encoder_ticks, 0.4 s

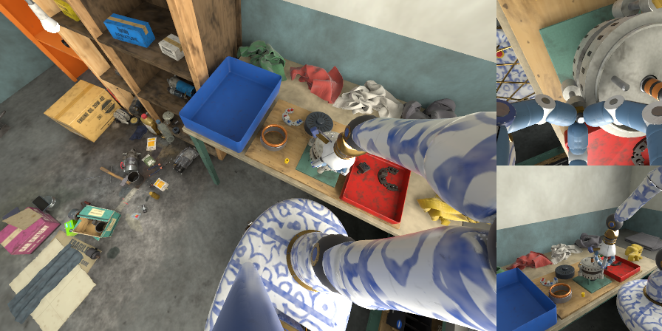R joints -10 -4 7 144 -6 28 70, 348 74 137, 21 0 -98, 66 -74 14, 8, tips 0 -12 132, 9 8 133, -11 5 132. Torso joints 510. Base. Camera -8 179 711, 35 19 -91, 48 -88 0
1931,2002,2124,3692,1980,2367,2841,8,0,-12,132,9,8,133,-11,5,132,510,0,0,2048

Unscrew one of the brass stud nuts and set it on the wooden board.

1884,2006,2082,3690,1965,2369,2215,0,0,-6,127,0,-2,124,1,1,125,510,0,0,2048
